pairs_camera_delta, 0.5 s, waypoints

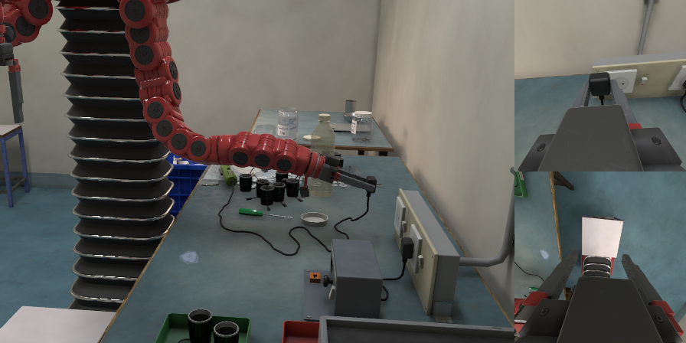R -509 -109 1006, -2 95 30, -100 -4 8, 80. L 296 36 1374, 94 33 4, -6 30 -95, 35. Camera 585, 2 -96 -29

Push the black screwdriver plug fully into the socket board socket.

R: position x=+0 y=+0 z=+0 rotation rx=-0.1 ry=+0.0 rz=-0.1 | L: position x=-1 y=+23 z=-6 rotation rx=-0.3 ry=+1.6 rz=-0.9 grip=-10
